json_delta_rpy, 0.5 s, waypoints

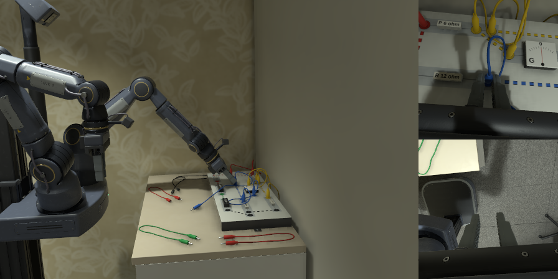R 247 -391 1066, 0 0 -100, 0 -100 0, 25. L 689 153 860, 65 0 -76, 0 -100 0, 11. Base. Camera 464 -1474 1371, 8 98 -20, 100 -9 -3

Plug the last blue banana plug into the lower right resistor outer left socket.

{"right": {"position": {"x": 0.0, "y": 0.2, "z": -0.1}}, "left": {"position": {"x": -2.2, "y": -0.3, "z": 5.6}, "rotation": {"roll": 0.0, "pitch": 1.2, "yaw": 0.8}, "grip": 0.22}, "base": {"forward": -0.1, "left": 0.2, "turn_left": 0.0}}
